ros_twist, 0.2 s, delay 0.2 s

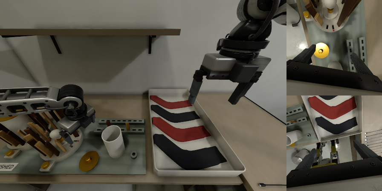R 353 -197 376, 0 0 -100, 0 -100 0, 110. L 384 281 170, 10 25 -96, 93 -37 0, 106. Base. Camera 128 2 546, 82 2 -58, 2 -100 0

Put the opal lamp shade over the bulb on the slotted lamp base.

right_twist: {linear: {x: 0.000, y: 0.000, z: 0.000}, angular: {x: 0.00, y: 0.00, z: 0.00}}
right_gripper: {position: 0.110}
left_twist: {linear: {x: -0.007, y: -0.155, z: 0.037}, angular: {x: -0.35, y: 0.06, z: 0.56}}
left_gripper: {position: 0.106}
cmd_vel: {linear: {x: 0.000, y: 0.000}, angular: {z: 0.00}}
